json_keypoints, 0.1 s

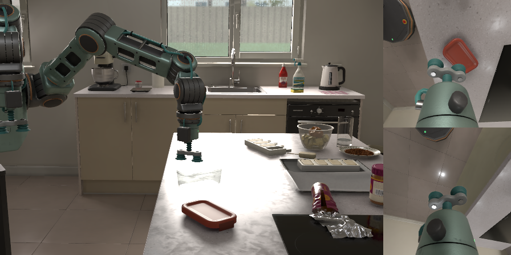R 529 26 268, 0 0 -100, 0 100 0, 40. L 599 464 152, 0 0 -100, 82 57 0, 40. Camera 1616 -192 489, -82 54 -20, 55 84 0
{"right": {"points": [529.0, 26.4, 387.7, 529.1, -3.6, 267.7, 529.1, 56.4, 267.7]}, "left": {"points": [599.2, 464.3, 271.7, 623.5, 481.1, 151.6, 574.1, 447.1, 151.8]}}

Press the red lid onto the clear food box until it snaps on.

{"right": {"points": [528.9, 26.4, 387.8, 528.8, -3.6, 267.8, 528.9, 56.4, 267.8]}, "left": {"points": [634.6, 473.1, 231.4, 662.8, 483.9, 111.5, 607.4, 460.9, 111.4]}}
